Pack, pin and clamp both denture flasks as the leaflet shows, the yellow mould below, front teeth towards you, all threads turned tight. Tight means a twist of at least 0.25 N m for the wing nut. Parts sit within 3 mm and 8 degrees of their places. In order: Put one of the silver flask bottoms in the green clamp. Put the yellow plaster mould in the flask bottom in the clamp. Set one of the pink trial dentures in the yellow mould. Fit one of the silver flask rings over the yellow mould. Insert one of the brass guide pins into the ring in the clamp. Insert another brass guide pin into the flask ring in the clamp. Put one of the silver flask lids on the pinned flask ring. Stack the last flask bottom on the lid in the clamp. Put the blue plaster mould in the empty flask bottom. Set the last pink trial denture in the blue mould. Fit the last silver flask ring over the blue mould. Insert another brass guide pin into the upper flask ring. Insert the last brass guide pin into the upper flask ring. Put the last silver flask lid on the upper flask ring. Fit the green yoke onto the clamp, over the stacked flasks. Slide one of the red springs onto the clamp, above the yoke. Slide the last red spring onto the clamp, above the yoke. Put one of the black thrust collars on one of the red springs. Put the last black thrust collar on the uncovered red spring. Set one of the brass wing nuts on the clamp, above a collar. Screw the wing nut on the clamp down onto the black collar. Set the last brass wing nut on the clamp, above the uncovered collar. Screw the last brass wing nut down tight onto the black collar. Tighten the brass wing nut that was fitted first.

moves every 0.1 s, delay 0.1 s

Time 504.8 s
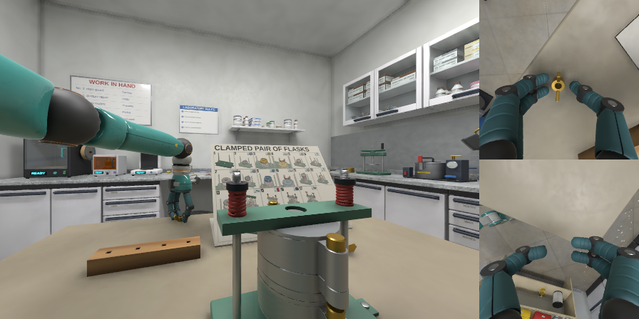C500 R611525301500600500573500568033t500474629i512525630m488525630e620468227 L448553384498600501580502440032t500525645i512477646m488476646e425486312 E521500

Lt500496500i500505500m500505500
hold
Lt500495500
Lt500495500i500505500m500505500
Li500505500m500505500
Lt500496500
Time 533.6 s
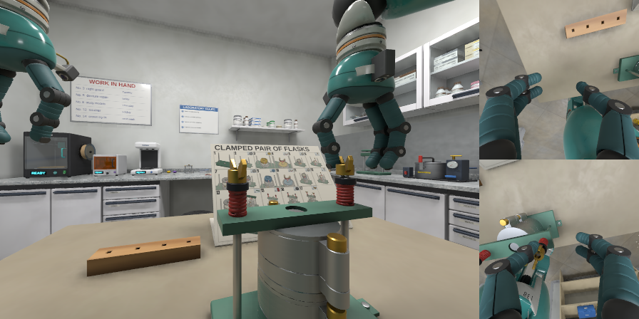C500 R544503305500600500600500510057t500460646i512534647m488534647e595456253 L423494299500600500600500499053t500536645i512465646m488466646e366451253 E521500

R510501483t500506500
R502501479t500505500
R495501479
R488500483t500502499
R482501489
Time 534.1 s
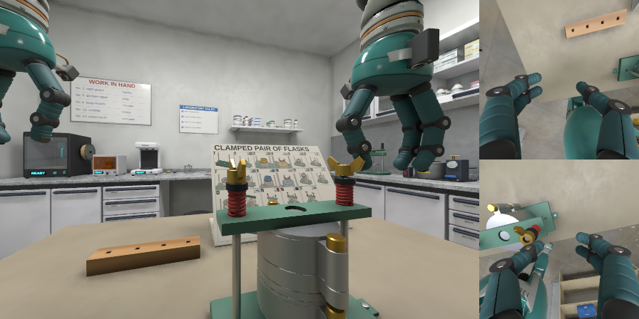C500 R546504297500600500600500509049t500468646i512534647m488534647e601455248 L423494299500600500600500499053t500536645i512465646m488466646e366451253 E521500

R479501497t500498500e489495508
R479500504t500495501
R484500512t500494501
R489500517t500494501
R498500519t500495500
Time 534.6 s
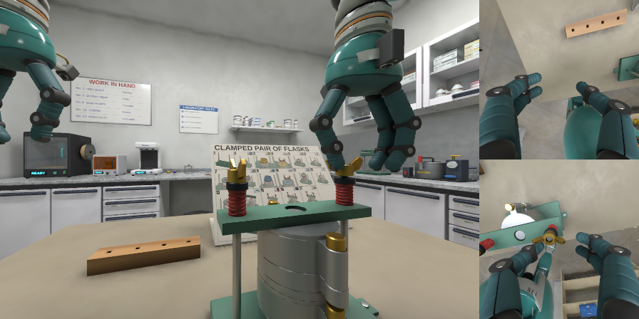C500 R537504299500600500600500510050t500467645i512534647m488534647e596454252 L423494299500600500600500499053t500536645i512465646m488466646e366451254 E521500

R506500519
R513501515t500498500
R517501508
R519501501t500502500
R519500494t500504500
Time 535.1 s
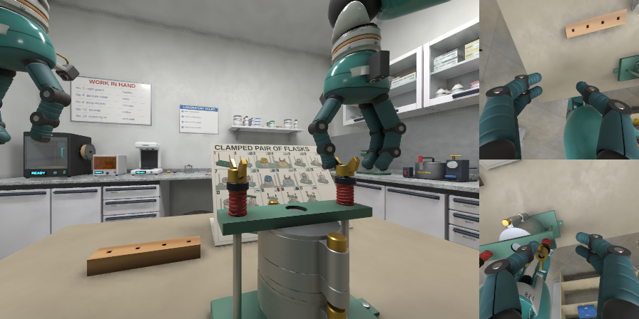C500 R542504306500600500600500510057t500460646i512534647m488534647e594455254 L423494299500600500600500499053t500536645i512465646m488466646e366451254 E521500

R515500487t500505500
R509501482t500506500
R500501478t500505500
R492500479
R485500484t500502500
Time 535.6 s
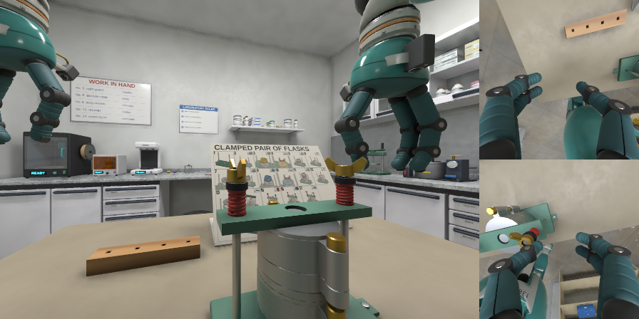C500 R547504298500600500600500509050t500467646i512534647m488534647e601455248 L423494299500600500600500499053t500536645i512465646m488466646e366451253 E521500

R481501491
R480501499t500498500
R481500507t500496500
R485500514t500495500
R491500518t500494500
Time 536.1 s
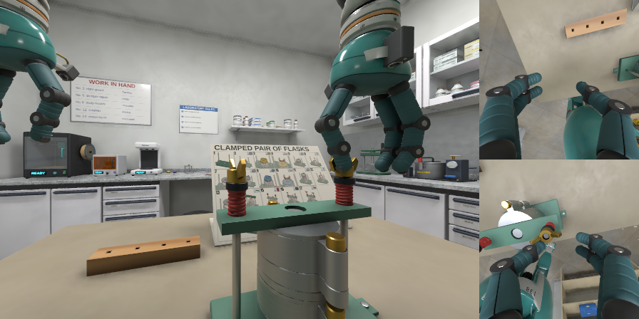C500 R538504297500600500600500510048t500469645i512534647m488534647e598455251 L423494299500600500600500499053t500536645i512465646m488466646e366451254 E521500

R500500519t500495500
R507500518
R514500513t500499500
R518501507e507498494
R520501499t500502500
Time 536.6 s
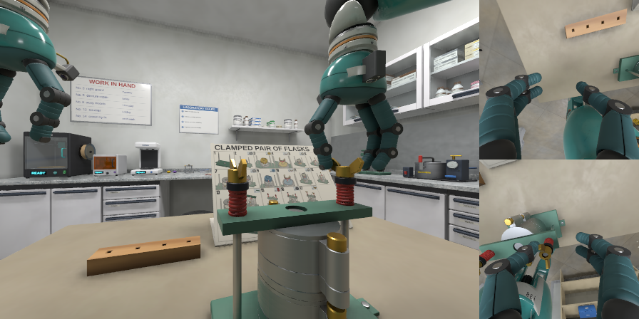C500 R541504305500600500599500510056t500461645i512534647m488534647e594456255 L423494299500600500600500499053t500536645i512465646m488466646e366451254 E521500

R518500492t500504500
R513501486t500505500
R507501481t500506500
R499501477t500504500
R491501479t500503500
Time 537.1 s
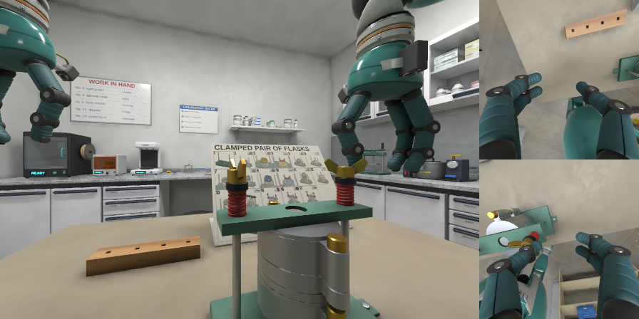C500 R547504300500600501600500509052t500465645i512534647m488534647e600455249 L423494299500600500600500499053t500536645i512465646m488466646e366451253 E521500

R484501486
R480501493t500499500
R480500501t500497500
R481500508t500495501
R486500514t500494501
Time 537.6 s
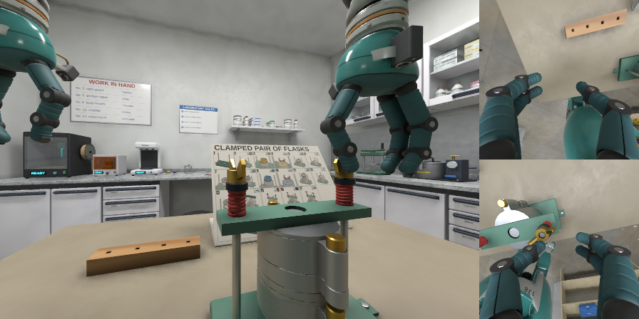C500 R539504296500600500600500510047t500470645i512534647m488534647e599455250 L423494299500600500600500499053t500536645i512465646m488466646e366451254 E521500

R493500519t500495501
R503500519t500496500
R510501516
R511501511
R509500506
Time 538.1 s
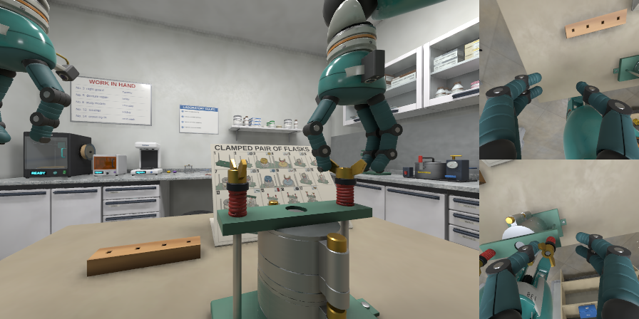C500 R539505305500600500599500510056t500461646i512534647m488534647e594455254 L423494299500600500600500499053t500536645i512465646m488466646e366451254 E521500

R506500503t500503500
Rt500505500
Rt500506500
Rt500507499
Rt500507499
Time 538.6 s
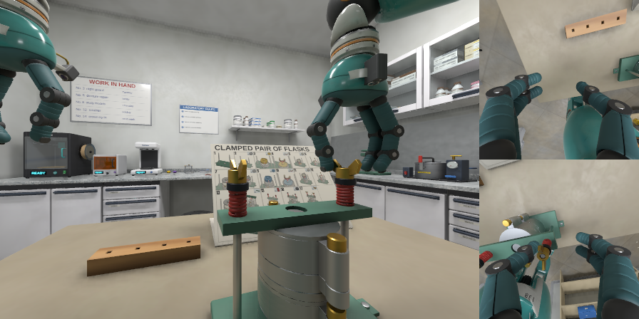C500 R541505306500600500599500510056t500461646i512534647m488534647e594456254 L423494299500600500600500499053t500536645i512465646m488466646e366451254 E521500

Rt500508499
Rt500508499
Rt500508499
Rt500508499
hold
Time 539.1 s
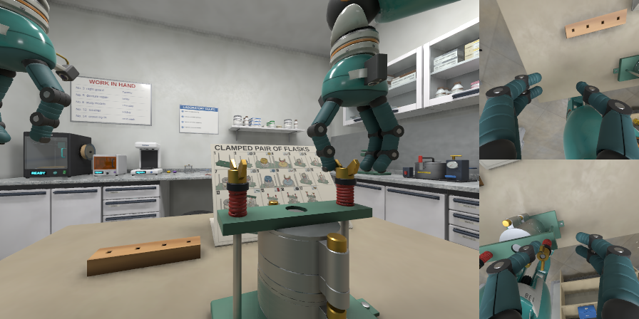C500 R541505306500600500599500510053t500463646i512534647m488534647e594456254 L423494299500600500600500499053t500536645i512465646m488466646e366451254 E521500

hold
Rt500507499
R501500500500502500500t500504499i500495500m500495500
R496500498500508500500t500501500
R491500495500516500500i500495500m500495500
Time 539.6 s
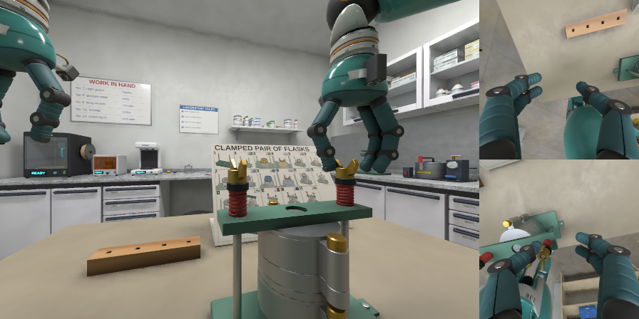C500 R540505306500600500600500507050t500465645i512532647m488532647e594456254 L423494299500600500600500499053t500536645i512465646m488466646e366451253 E521500

R486502491500522500500t500501500i500499500m500499500
R485503488500525501500t500508499i500495499m500495499
R487503489500522501500t500503500i500497500m500497500
R492502492500515500500t500505500m500497500e498494499
R496501496499507500500t500505499i500496499m500496499
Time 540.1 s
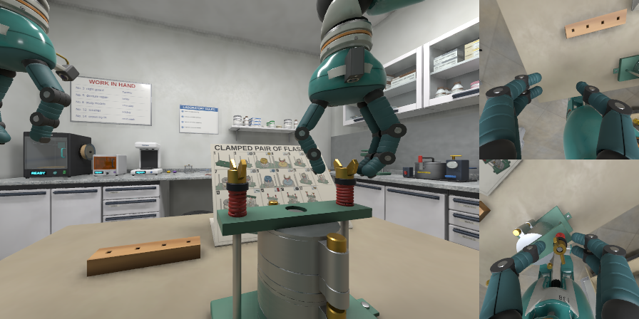C500 R534506301500600501595500469040t500470645i512527647m488527647e593454255 L423494299500600500600500499053t500536645i512465646m488466646e366452254 E521500

R499500499t500514496i500490497m500490497
R500501500500501500500t500502500i500498500m500498500
Rt500498501i500503501m500503501
hold
Rt500502501i500497501m500497501
